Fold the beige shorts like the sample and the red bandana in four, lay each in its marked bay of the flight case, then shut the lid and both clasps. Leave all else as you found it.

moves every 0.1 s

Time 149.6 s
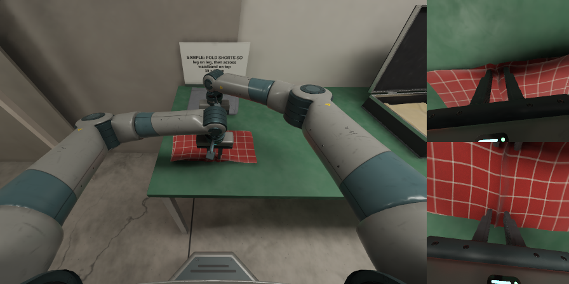C550 R501646393500600493400500502028e563567340 L501646356501597522400500502028e417585334 E500549

hold
R501503499500500500495 L500502499500500500495
hold
R501503499500500500494 L500502499500500500494
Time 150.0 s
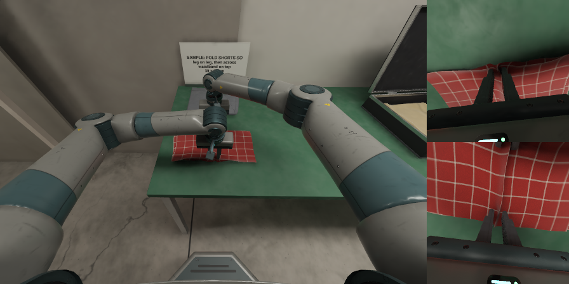C550 R501646393500600493400500502019e563567340 L501646356501597523400500503019e416585334 E500549

hold
R501503499500500500495 L500502499500500501496
hold
R501503498500500500497 L499502499500500500497
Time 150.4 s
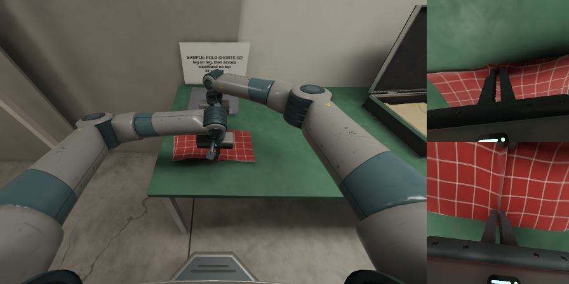C550 R501646393500600493400500502008e563567340 L501646356500597523400500502009e417585334 E500549

hold
hold
hold
hold
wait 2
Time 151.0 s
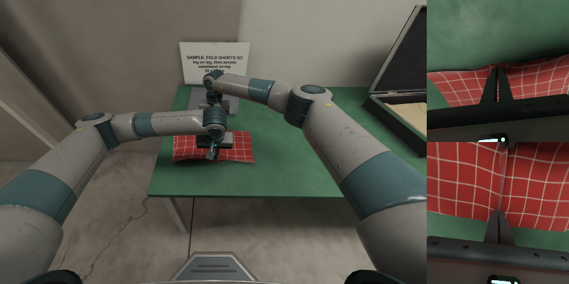C550 R501646393500600494400500502002e563567340 L501646356501597523400500503005e416585334 E500549

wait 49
R501500499 L499499498
R501497499 L499496498
R501490499 L499489498e501491503
R501483499 L500482499
R501476499 L500477499500500501495
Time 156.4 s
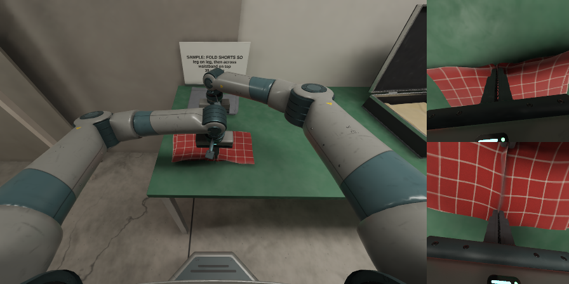C550 R501645393500600493400500502002e564566340 L501644355501597523400500503003e416583334 E500549

R501474498 L500474499
R501473498 L500474498
R500473499 L500473499
R500473500 L500473499
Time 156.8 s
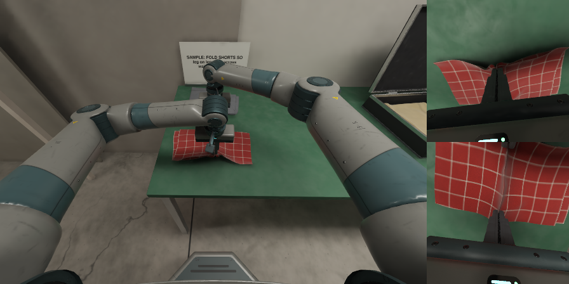C550 R501636393500600494400500502002e565561341 L501635355500597523400500503002e417579336 E500549

R501473499 L499474498
R501474499 L500474498
R501475499 L500476498
R501480499 L500480499e498484503
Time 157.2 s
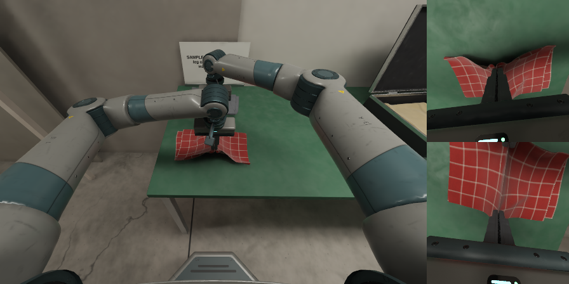C550 R501628393500600493400500502002e565557341 L501627355500597523400500503002e417574337 E500549

R501485499 L500485499e497483503
R500491499 Le497487502
hold
R500498499
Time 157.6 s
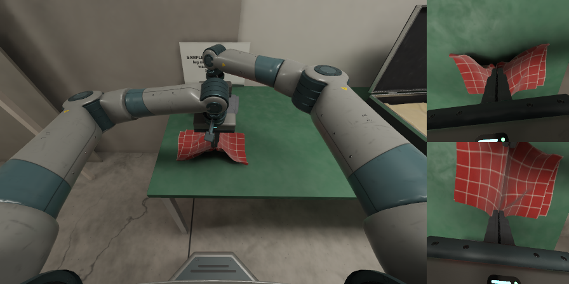C550 R501625393500600493400500502002e566555341 L501624355500597523400500503002e417570338 E500549

hold
L500499499
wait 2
R500496499 L500496499
R500492499e496493500 L500492499e499493500
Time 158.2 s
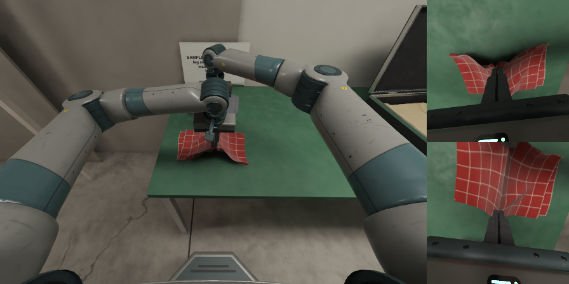C550 R501625393500600493400500502002e565555341 L501624355500597523400499503002e417570338 E500549

R500485499e496486500 L500485499e499486500
R500478499e496479500 L500478498e499479500
R500472498e496476500 L500472498e499475500
R500467498e497472500 L500467498e499471500
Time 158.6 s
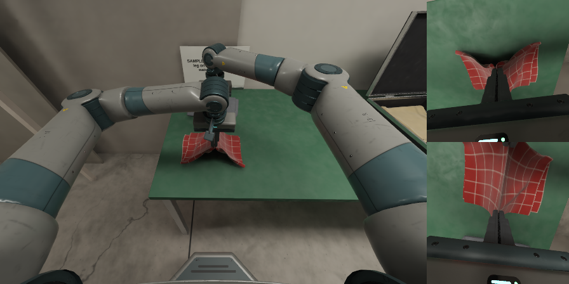C550 R501624393500600493400500502002e565555341 L501623355500597523400499503002e417570338 E500549

R501465499e497470500 L500465499e500469500
R501465499e497469500 L500465499e500468500
R501467499e496470500 L500467499e500469500
R500467499e496470500 L501467499e500469500
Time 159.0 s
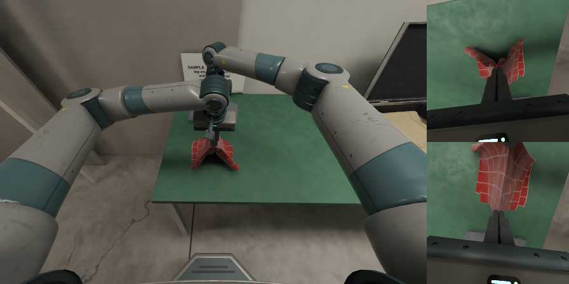C550 R501623393500600493400500502002e566555341 L500622355500597523400499503002e417570338 E500549

R500468499e496470500 L501468499e499470500
R500469499e496471500 L500470499e499471500
R500471499e496473500 L500472498e499473500
R500473499e496475500 L500473498e499475500
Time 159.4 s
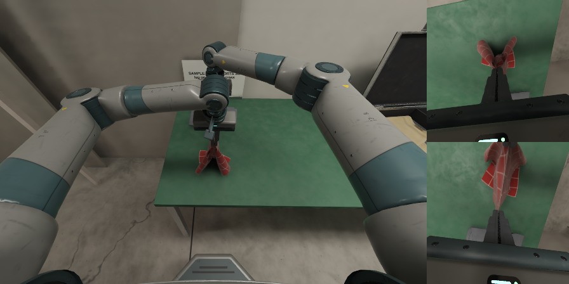C550 R501623393500600493400500502002e565554341 L501622355500597523400499503002e417569338 E500549

R500474499e496477500 L500473499e499476500
R501475499e496478500 L500475499e499477500
R501475498e496478500 L500475499e499477500
R501475498e496478500 L500476499e499477499
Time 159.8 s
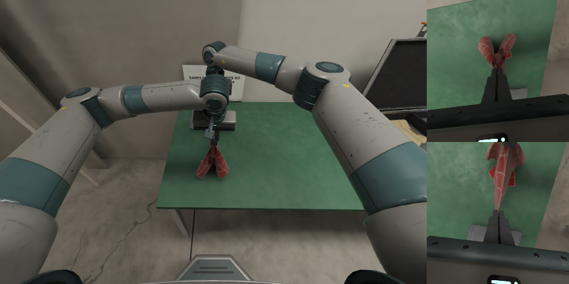C550 R501622393500600493400500502002e565554341 L500622355500597523400499503002e417569338 E500549

R500472498e496475500 L500473498e499475499
R500471499e496473500 L500471498e499473499
R500469499e496471500 L500468498e500471500
R500471499e496473500 L501471499e500472500
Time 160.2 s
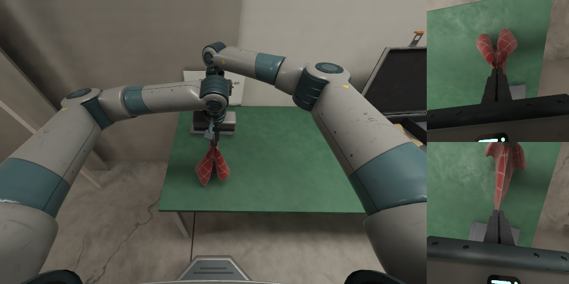C550 R501623393500600493400500502002e566555341 L500622355500597523400499503002e417569338 E500549

R500471499e496474500 L501471499e500472500
R500472499e496474500 L501472499e499473500
R500474498e496476500 L500474499e499475499
R500478498e496478500 L500478498e499478499
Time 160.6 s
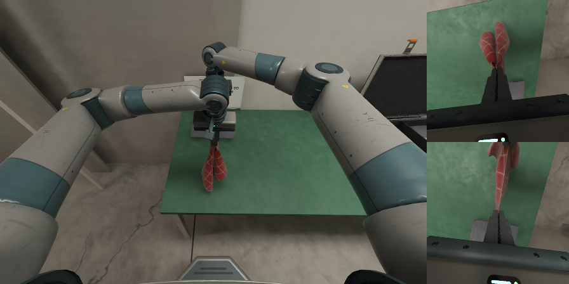C550 R501623393500600493400500502002e565555341 L501623355500597523400499503002e417569337 E500549

R501484498e496485500 L500484498e498485499
Re496492499 Le499490500
hold
R500498499
